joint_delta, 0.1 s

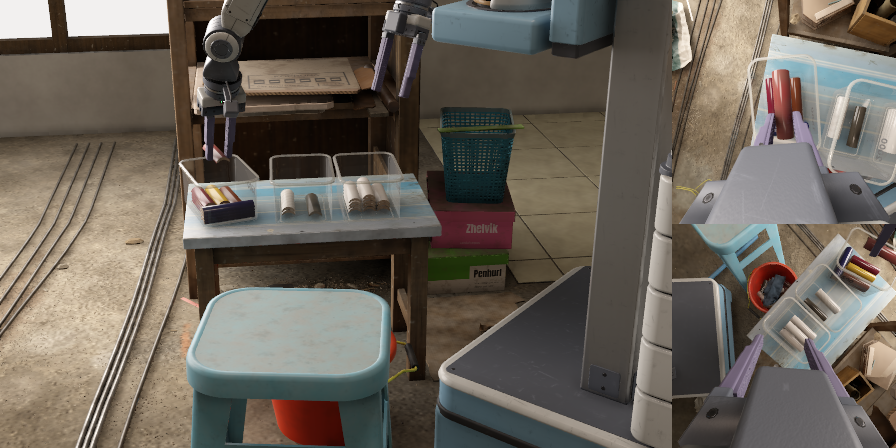R joints -17 47 122 -95 -18 31, 629 -1 592, 5 34 -94, 99 -14 0, 60. L joints 8 80 65 -147 -22 114, 872 215 477, 30 -16 -94, -47 -88 0, 25. Torso joints 504. Camera -423 1443 1044, 59 -72 -38, -78 -63 -1

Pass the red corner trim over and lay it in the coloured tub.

L497509489485502516495
